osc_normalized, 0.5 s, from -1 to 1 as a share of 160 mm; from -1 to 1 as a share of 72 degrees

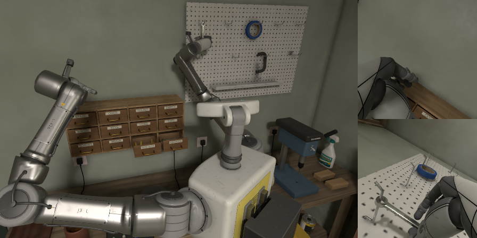R 647 -567 1848, 75 -63 19, -65 -75 9, 7, tips 17 36 129, 17 70 132, 7 48 70, -11 46 61. L 652 187 1679, 22 -88 -43, -97 -21 -8, 104, tips 9 10 133, 25 -112 135, 6 -113 135, -11 -113 131. Camera -253 567 1916, 64 -66 -39, -72 -69 0

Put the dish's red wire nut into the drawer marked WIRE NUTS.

[-0.002, -0.001, 0.002, -0.001, -0.004, -0.001, -0.39, -0.019, -0.178, -0.011, 0.004, 0.143, -0.017, 0.000, 0.000, 0.041, 0.000, -0.015, 0.049, -0.001, -0.004, 0.001, 0.000, 0.000, 0.000, -1.00, 0.000, 0.000, 0.000, 0.000, 0.000, 0.000, 0.000, 0.000, 0.000, 0.000, 0.000, 0.000]
